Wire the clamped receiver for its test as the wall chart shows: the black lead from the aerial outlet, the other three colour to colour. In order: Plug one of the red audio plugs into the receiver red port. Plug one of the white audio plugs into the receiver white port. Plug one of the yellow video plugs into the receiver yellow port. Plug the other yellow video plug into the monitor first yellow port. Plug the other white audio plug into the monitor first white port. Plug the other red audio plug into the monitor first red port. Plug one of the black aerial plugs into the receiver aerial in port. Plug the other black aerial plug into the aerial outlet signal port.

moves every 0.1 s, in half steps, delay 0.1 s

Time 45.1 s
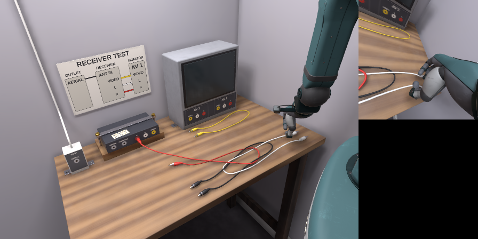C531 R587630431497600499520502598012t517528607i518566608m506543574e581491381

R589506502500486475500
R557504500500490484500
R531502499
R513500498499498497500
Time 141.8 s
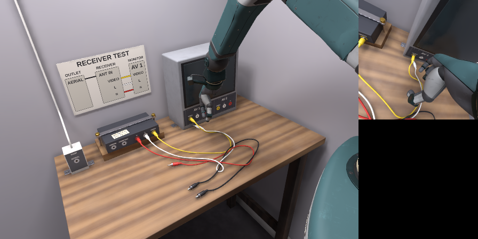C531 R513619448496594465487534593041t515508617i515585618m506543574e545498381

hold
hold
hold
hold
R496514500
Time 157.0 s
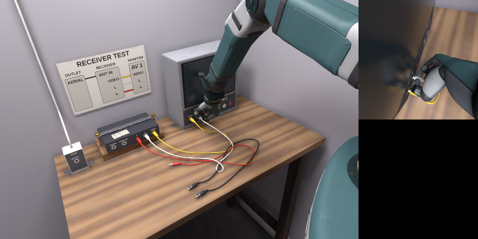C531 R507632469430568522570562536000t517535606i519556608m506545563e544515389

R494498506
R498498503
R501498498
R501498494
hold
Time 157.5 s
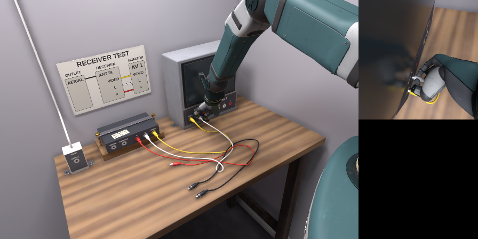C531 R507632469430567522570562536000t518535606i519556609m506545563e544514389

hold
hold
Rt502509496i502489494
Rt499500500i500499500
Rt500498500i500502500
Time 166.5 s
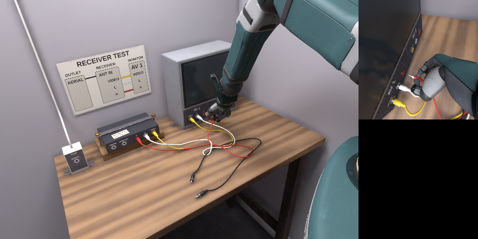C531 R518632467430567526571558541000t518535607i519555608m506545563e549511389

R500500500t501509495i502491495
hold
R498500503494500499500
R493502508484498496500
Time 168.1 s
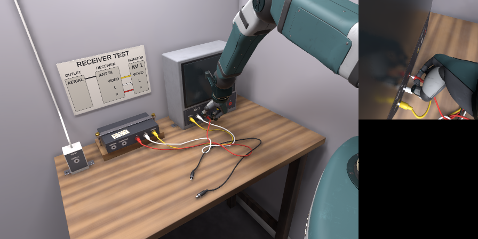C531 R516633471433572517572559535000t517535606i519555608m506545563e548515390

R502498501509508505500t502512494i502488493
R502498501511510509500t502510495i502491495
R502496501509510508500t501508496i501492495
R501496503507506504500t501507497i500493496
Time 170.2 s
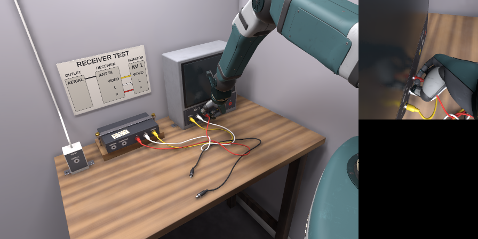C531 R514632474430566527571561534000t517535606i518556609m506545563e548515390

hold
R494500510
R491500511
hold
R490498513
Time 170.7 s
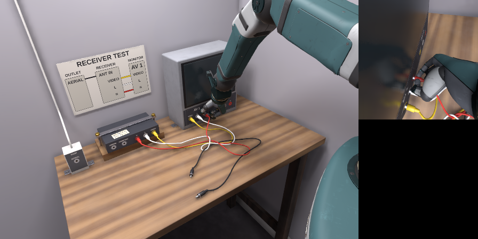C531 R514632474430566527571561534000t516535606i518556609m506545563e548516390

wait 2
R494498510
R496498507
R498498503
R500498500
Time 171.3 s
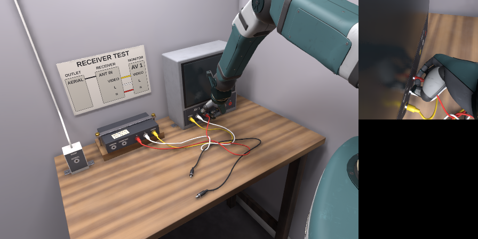C531 R514632474430566527571561534000t516536606i518556609m506545563e548515390

R502500497500500500500
R503500495
Rt503518490i504482488m500500499
Rt502518489i504482487
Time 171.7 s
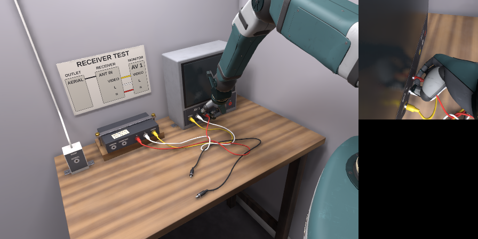C531 R514632474430566527571561535000t517536606i518556609m506545563e548515390

Rt502519488i504481486
hold
Rt502515491i503485490
Rt501505497i501494497
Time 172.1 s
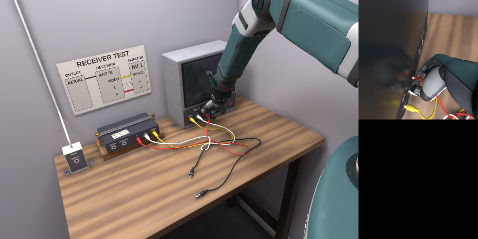C531 R514632474430566527571561534000t517536606i519556609m506545562e548515390

Rt500499500i500501500
Rt500497500i499503500
Rt500495500i499505500
Rt500492500i499511499m500499505
Rt500494500i499508499m500498507
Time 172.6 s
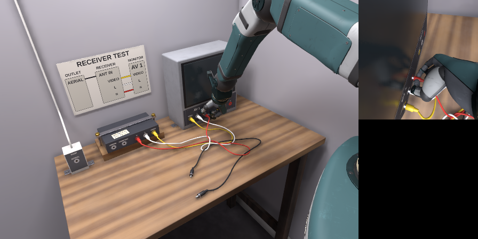C531 R515632473430566527571561534004t517533607i518558609m506545562e548515390

Rt500498500i500504499m500498508
Rm500500506
R505496496m500501505
R512490491500502500500i500499500
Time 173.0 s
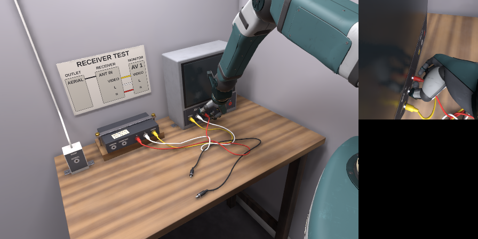C531 R515632473430566527571561534012t517527607i518567608m506543570e548515390

R522480482500504500500
R528470475m500500501
R531462462502496497500
R526460450505484491500
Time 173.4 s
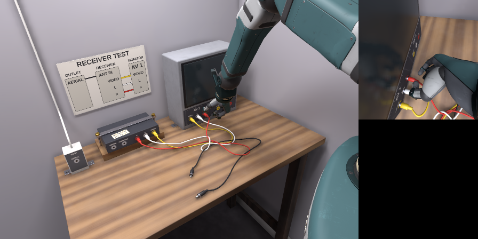C531 R518629471431566528572561533012t517528607i518566608m506544574e550508388

R510470439510460483500
R488488429516436472500
R471502421521418463500
R461510418524408458500
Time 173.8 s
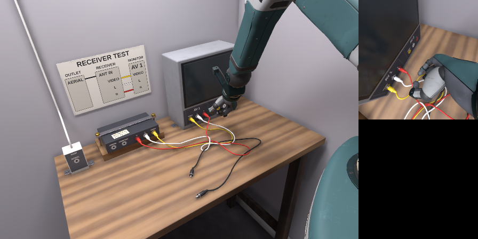C531 R521622457434573515566548557012t517528606i518566608m506544574e552497383

R456512415526404455500
R454512412526402455500
R452512411528400454500
R451514408531400453500
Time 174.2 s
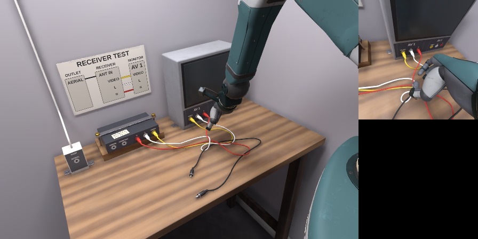C531 R515624440455589493529522593012t517528606i518566608m506544574e546493378

R450514405536400454500
R451516403537400455500
R453516404537402455500
R458516412536410461500
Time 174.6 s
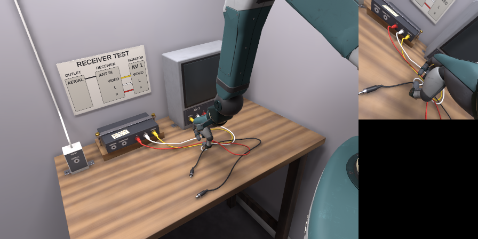C531 R507628418499600502451498587012t517528606i518566608m506544574e537491373

R468514431528432470500
R479510456518456480500
R488504477509478492500
hold
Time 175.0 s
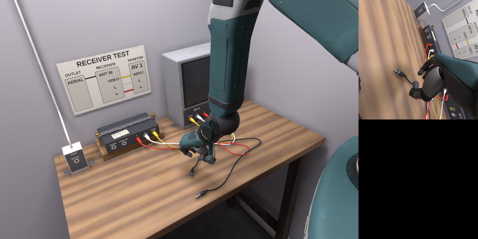C531 R501630406515596526415499553012t517528606i518566608m506544574e529492368

hold
hold
R496510495498500499500
R493520492498498499500
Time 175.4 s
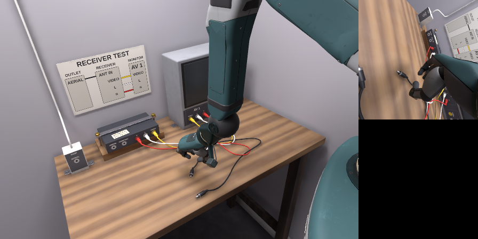C531 R500631404515594529412499548012t517528606i518566608m506544574e528493368

R491532488498496499500
R489540487500496500500
R492538491
R494532494500498500500
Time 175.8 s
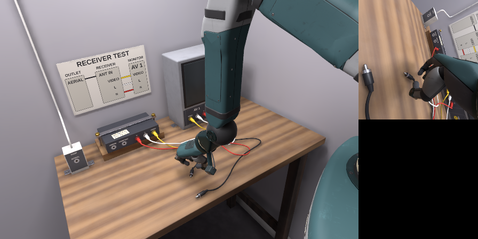C531 R499637402515595529411500546012t517528606i518566608m506544574e525498369

R497520498
R498512499
hold
R501502498
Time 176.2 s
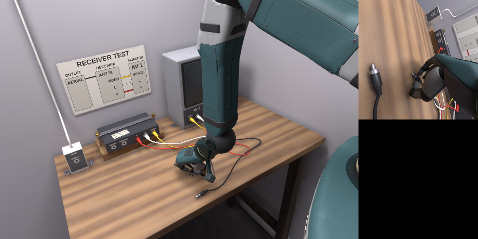C531 R498642402515595529411500545012t517528606i518565608m506544574e523503371

hold
hold
Rt500505500i500495500
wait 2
Rt500502500i500495501
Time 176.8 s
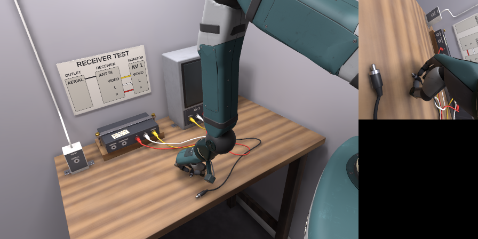C531 R498642401515595529411500545007t517531607i518562607m506544574e522503371

hold
Rt500502500i500495501
Rt500500499i500499500
Ri500498499m500500499
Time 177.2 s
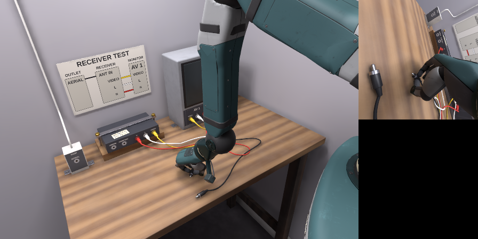C531 R498642401515595529411500545003t517533607i518558608m506544574e522503371

Rt501502498i501497498m500500497
hold
Rt501503499i501497499m500500497
Ri500496499m500500497
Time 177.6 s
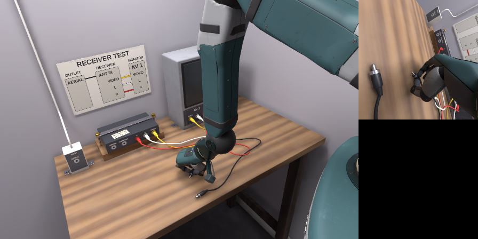C531 R498642401515595529411500545002t518534605i519557607m506544572e522503371

Rm500500497
R502502501497502501500m500500497
R502502501493510505500m500500497
R502502501485522510500
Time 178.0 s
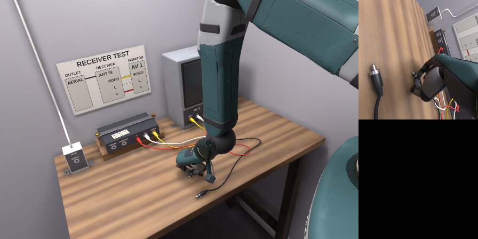C531 R498642401515595528411500546001t518534606i518557608m506544568e523503371

R502502501476538518500t499503499m500501497
R503502502470552524500
R503502502470558529500
R502502501472558533500
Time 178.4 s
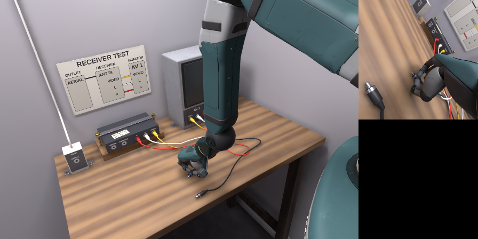C531 R498642401508599509426499567002t518534606i518557608m507545565e524502371

R502502501476558535500t501502499
R504502500479556537500
R503504499483554541500
R503504499487552543500
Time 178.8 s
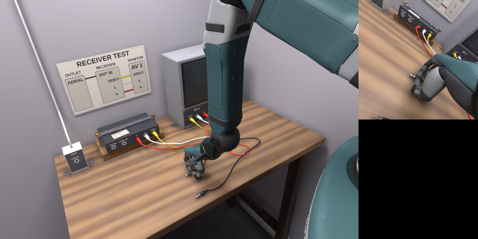C531 R497642400482598493461500592001t517534606i519557608m507545564e525504373

R503504499491550548500
R503504499495546553500
R501506498498540556500
R501506498502534557500
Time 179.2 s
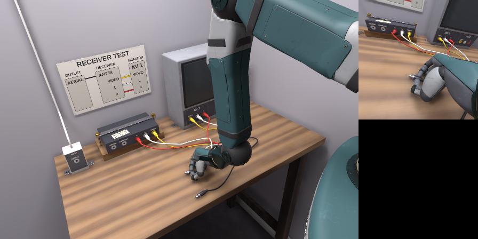C531 R496642400447585499498500600001t518534606i519557608m507545564e524511377

R501504498503526548500
R501504498502516533500
R500504500502508517500
R500504500501502507500
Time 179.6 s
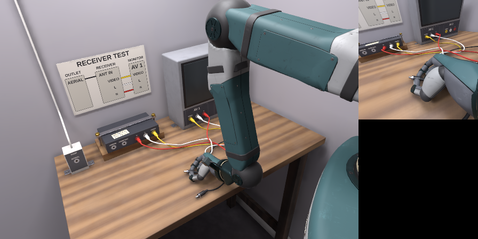C531 R495642400423562513517501598001t518534606i519556608m506545564e522525380

hold
hold
Rt500507497i501492495m500500502
Rt501513493i503487491
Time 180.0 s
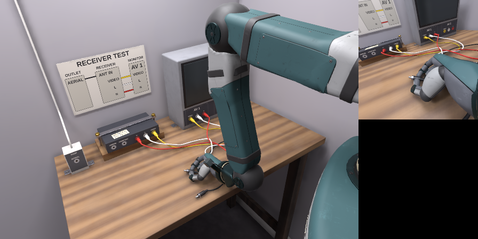C531 R495641401421560514519501598001t518534606i518557608m506544564e522526380

R499500497t502518490i504483488m500500501
R499494497m500501499
R498474499t502518490i504483489
R496456500499500502500t501515492i503485491m500501498
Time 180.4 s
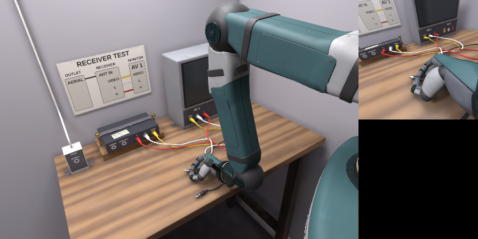C531 R495641400421560514519501598000t518535606i519556607m506544565e522525380

R481446505491502504500t501510495i502489494m500501498
R456448512477504508500t501508496i502491495
R423466518461510512500
R395484523447516516500t501509495i502490494m500499500
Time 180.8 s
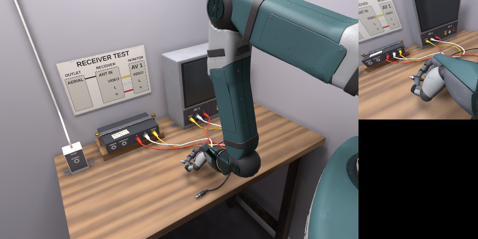C531 R491631401420559511520510597001t518535606i519556608m506546562e522512376

R380494526439524514500t501511494i502489493
R374496527438528508500t501513493i502487492
R374496527438534504500t501515492i503486491
R375498526443538500500t502517490i504484489
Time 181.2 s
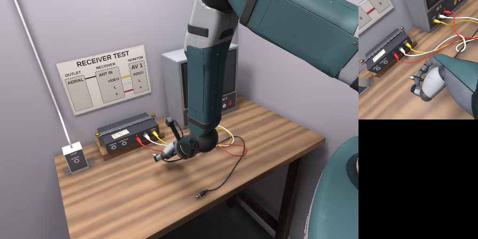C531 R466629407414552501532551580000t518535606i519556608m506545562e517503366

R380500526447538495500t502518489i503482487
R390502527456538493500i504483488
R417508529469530494500
R445514528482518495500
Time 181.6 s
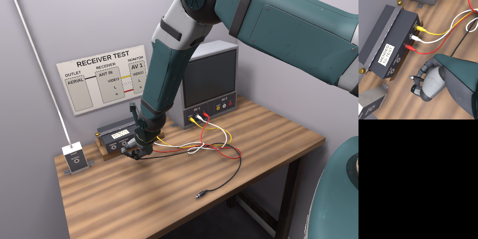C531 R439629412416553505550575543000t518535606i519556608m506545562e510508362

R470514524492508498500
R486510517498504499500
Rt502517490i504484489
R501502503t502513493i503487492m500501500
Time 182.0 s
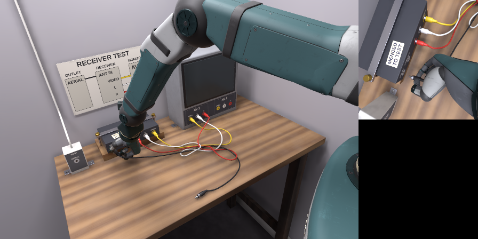C531 R431631418418556508556577532000t518535606i519556608m506545562e507517363

Rt501508496i502491495m500501499
hold
Rm501500500
Rm500499501
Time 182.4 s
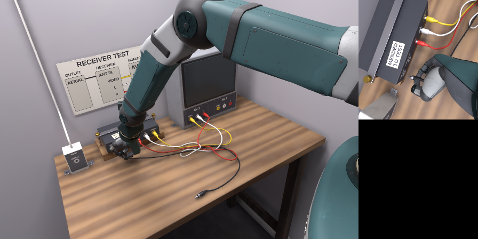C531 R431632418418556508555577532001t518535606i519556608m506546561e507517363

hold
R498498503500506504500
R496498507498512508500
R495500509497516510500
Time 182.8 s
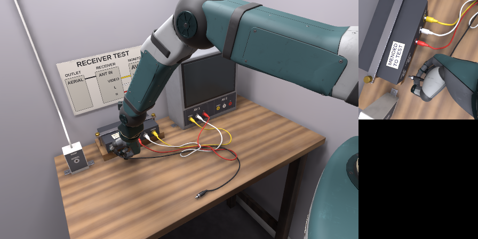C531 R431631418417555510555578531001t518535606i519556608m506545562e507517363

R494500510498518512500
R494498510500512509500
R495498509498506503500
R495498509
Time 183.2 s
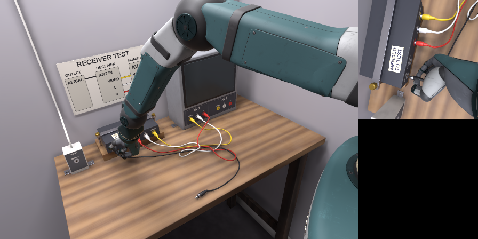C531 R430631421415549518552582524001t518535606i519556608m506545562e507518363

R496500507500500500500
R496498507t501510495i501490493
R496498507t502512494i502488492
Rt502514493i503486491
